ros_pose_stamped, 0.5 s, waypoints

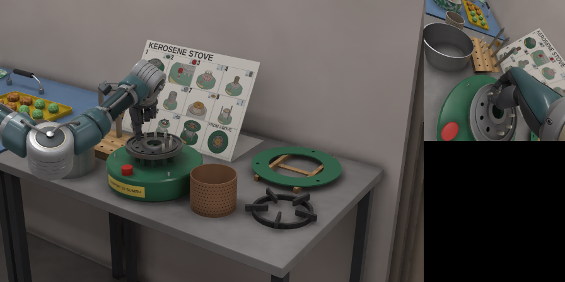R 481 -395 133, 2 3 -100, 66 75 4, 1, tips 15 36 125, 16 59 126, 7 44 66, -10 41 59, -22 41 54. Base. Camera -745 -1508 840, 75 53 -40, 58 -81 1
pose: {position: {x: 0.4805, y: -0.3955, z: 0.1335}, orientation: {x: 0.353, y: 0.936, z: 0.018, w: 0.005}}
gripper: {position: 0.0007}
thumb: {thumb_x: 0.0150, thumb_y: 0.0356, thumb_z: 0.1248}
index: {index_x: 0.0159, index_y: 0.0587, index_z: 0.1258}
middle: {middle_x: 0.0068, middle_y: 0.0438, middle_z: 0.0662}
ring: {ring_x: -0.0096, ring_y: 0.0408, ring_z: 0.0591}
little: {little_x: -0.0216, little_y: 0.0406, little_z: 0.0535}
base: {forward: 0.0000, left: 0.0000, turn_left: 0.000}

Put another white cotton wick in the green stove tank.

pose: {position: {x: 0.4997, y: -0.3477, z: 0.1550}, orientation: {x: 0.418, y: 0.908, z: 0.014, w: 0.003}}
gripper: {position: 0.0106}
thumb: {thumb_x: 0.0150, thumb_y: 0.0286, thumb_z: 0.1248}
index: {index_x: 0.0149, index_y: 0.0647, index_z: 0.1258}
middle: {middle_x: 0.0058, middle_y: 0.0437, middle_z: 0.0735}
ring: {ring_x: -0.0095, ring_y: 0.0402, ring_z: 0.0630}
little: {little_x: -0.0215, little_y: 0.0389, little_z: 0.0593}
